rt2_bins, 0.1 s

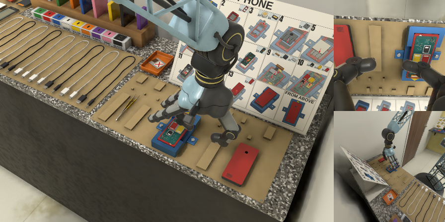R 809 22 50, -1 0 -100, -60 80 1, 48, tips 0 -37 158, 30 125 157, 0 34 160, -30 124 157. Base. Camera 537 -428 673, 26 64 -72, 93 -37 0

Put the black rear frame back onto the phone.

0 137 112 128 128 128 128 176 128 128 128 128 128 128 128 128 128 128 128 128 128 128 128
